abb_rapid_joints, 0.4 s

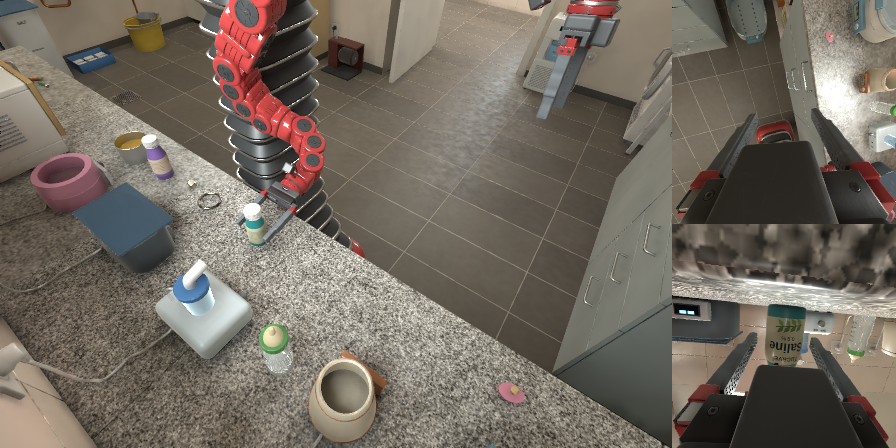R joints -19 -11 -7 27 -88 -33 -71, 228 -418 52, 4 -98 -17, 100 4 -1, 78. L joints 17 35 -22 6 16 -37 30, 680 -65 395, 14 -18 -97, -13 -98 17, 80. Torso joints 870. Camera 705 -738 703, -38 53 -76, 79 61 3
T_ROB_R: MoveAbsJ [-18.8,-11.1,-6.5,26.7,-88.2,-32.9,-71.1], vmax, fine, tool0;
T_ROB_R: g_MoveTo 78.0;
T_ROB_L: MoveAbsJ [16.8,34.6,-22.5,6.3,16.4,-37.3,29.6], vmax, fine, tool0;
T_ROB_L: g_MoveTo 79.7;
Set_torso [870.3];

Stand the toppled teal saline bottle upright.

T_ROB_R: MoveAbsJ [-21.0,-11.1,-8.1,26.8,-90.6,-33.3,-71.3], vmax, fine, tool0;
